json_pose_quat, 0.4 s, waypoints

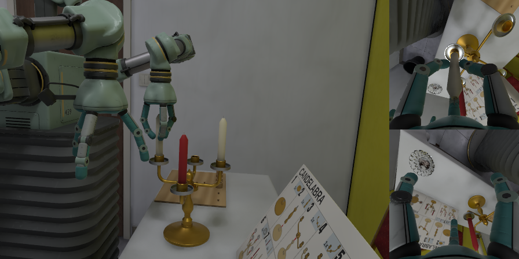R 329 -329 309, 0 0 -100, 0 100 0, 142, tips 0 -82 147, 71 41 147, -71 41 147. L 375 -37 302, 0 1 -100, 58 81 1, 20, tips 0 20 147, 16 -9 147, -14 -8 146. Base. Camera 551 -845 464, -9 98 -17, 99 10 4
{"right": {"position": [0.329, -0.329, 0.309], "rotation": [0.001, 0.000, -1.000, 0.000], "gripper": 0.142, "thumb": [0.000, -0.082, 0.147], "index": [0.071, 0.041, 0.147], "middle": [-0.071, 0.041, 0.147]}, "left": {"position": [0.375, -0.037, 0.302], "rotation": [0.003, -0.304, -0.953, -0.004], "gripper": 0.020, "thumb": [0.000, 0.020, 0.147], "index": [0.016, -0.009, 0.147], "middle": [-0.014, -0.008, 0.146]}, "base": [0.000, 0.000, 0.000]}

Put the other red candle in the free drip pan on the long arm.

{"left": {"position": [0.378, -0.025, 0.405], "gripper": 0.038, "thumb": [0.000, 0.027, 0.147], "index": [0.024, -0.013, 0.147], "middle": [-0.023, -0.013, 0.147]}}
